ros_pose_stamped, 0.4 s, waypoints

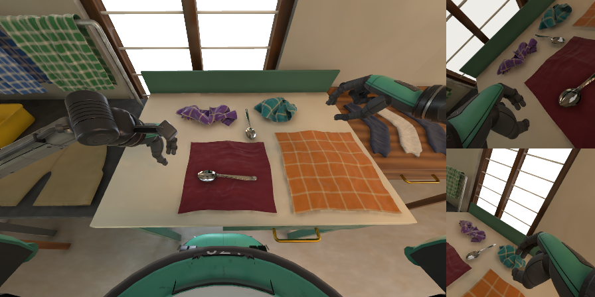R 439 -299 1043, 33 37 -87, 87 24 43, 27, tips 14 26 124, 24 68 125, 7 68 125, -10 40 66, -21 39 60. L 357 161 938, -16 -1 -99, -98 15 16, 26, tips 15 -27 124, 24 -67 125, 7 -68 125, -10 -40 66, -21 -39 59. Base. Head 0 48. Camera 125 0 1301, 58 0 -81, 0 -100 0
right_pose: {position: {x: 0.4391, y: -0.2990, z: 1.0427}, orientation: {x: 0.560, y: 0.788, z: 0.255, w: 0.028}}
right_gripper: {position: 0.0271}
right_thumb: {thumb_x: 0.0145, thumb_y: 0.0258, thumb_z: 0.1238}
right_index: {index_x: 0.0240, index_y: 0.0681, index_z: 0.1249}
right_middle: {middle_x: 0.0066, middle_y: 0.0679, middle_z: 0.1250}
right_ring: {ring_x: -0.0101, ring_y: 0.0403, ring_z: 0.0662}
right_little: {little_x: -0.0211, little_y: 0.0390, little_z: 0.0598}
left_pose: {position: {x: 0.3574, y: 0.1607, z: 0.9381}, orientation: {x: 0.650, y: -0.756, z: -0.049, w: 0.064}}
left_gripper: {position: 0.0255}
left_thumb: {thumb_x: 0.0147, thumb_y: -0.0268, thumb_z: 0.1243}
left_index: {index_x: 0.0238, index_y: -0.0670, index_z: 0.1249}
left_middle: {middle_x: 0.0065, middle_y: -0.0676, middle_z: 0.1253}
left_ring: {ring_x: -0.0097, ring_y: -0.0404, ring_z: 0.0661}
left_little: {little_x: -0.0215, little_y: -0.0395, little_z: 0.0592}
base: {forward: 0.0000, left: 0.0000, turn_left: 0.000}
head: {pan: 0.001, tilt: 0.839}

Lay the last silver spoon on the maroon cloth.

right_pose: {position: {x: 0.4673, y: -0.3040, z: 1.0305}, orientation: {x: 0.646, y: 0.700, z: 0.305, w: 0.001}}
right_gripper: {position: 0.0272}
right_thumb: {thumb_x: 0.0146, thumb_y: 0.0256, thumb_z: 0.1238}
right_index: {index_x: 0.0239, index_y: 0.0672, index_z: 0.1249}
right_ring: {ring_x: -0.0101, ring_y: 0.0404, ring_z: 0.0664}
right_little: {little_x: -0.0215, little_y: 0.0394, little_z: 0.0589}
left_pose: {position: {x: 0.3573, y: 0.1606, z: 0.9382}, orientation: {x: 0.650, y: -0.756, z: -0.050, w: 0.064}}
left_thumb: {thumb_x: 0.0148, thumb_y: -0.0266, thumb_z: 0.1243}
left_index: {index_x: 0.0238, index_y: -0.0664, index_z: 0.1249}
left_middle: {middle_x: 0.0065, middle_y: -0.0677, middle_z: 0.1252}
left_ring: {ring_x: -0.0098, ring_y: -0.0398, ring_z: 0.0655}
left_little: {little_x: -0.0207, little_y: -0.0396, little_z: 0.0593}
base: {forward: 0.0002, left: -0.0001, turn_left: 0.000}
